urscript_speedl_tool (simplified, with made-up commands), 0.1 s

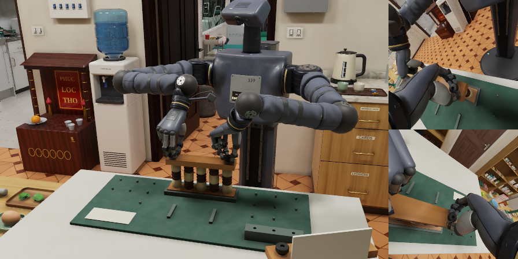R -67 480 1093, 1 100 1, -50 1 -87, 19, tips 15 30 124, 24 65 125, 6 64 125, -10 41 57, -21 40 52. L 97 480 1052, 0 100 -1, 54 -1 -84, 19, tips 17 -30 124, 24 -63 125, 6 -65 125, -10 -41 57, -21 -41 52. Base. Camera 630, -1 35 94, 100 2 0

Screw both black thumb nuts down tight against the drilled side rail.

right: speedl(in_tool([0.005, -0.001, 0.000, 0.03, -0.02, -0.86]), a=5)
right: rq_move(244)
right: set_thumb([-0.010, -0.061, 0.020])
right: set_index([0.010, 0.029, 0.010])
right: set_middle([-0.005, 0.037, 0.009])
right: set_ring([0.001, -0.003, 0.017])
right: set_little([0.000, 0.000, 0.000])
left: speedl(in_tool([0.002, 0.002, 0.009, -0.05, -0.05, -0.90]), a=5)
left: rq_move(244)
left: set_thumb([0.009, 0.061, 0.022])
left: set_index([0.006, -0.025, 0.010])
left: set_middle([0.003, -0.026, 0.022])
left: set_ring([0.000, 0.002, 0.017])
left: set_little([0.000, 0.000, 0.000])
set_base([0.000, 0.000, 0.00])
